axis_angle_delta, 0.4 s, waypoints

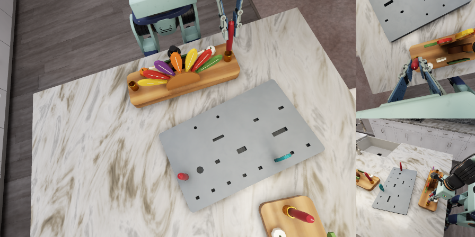R 376 225 184, 26 2 -97, 8 -100 0, 20. Camera 811 76 700, -33 -11 -94, 16 97 -17

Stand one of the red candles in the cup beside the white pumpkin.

position: 0.0 0.1 -0.5; rotation: 0.95 -0.24 0.21 0.2; gripper: 1.4
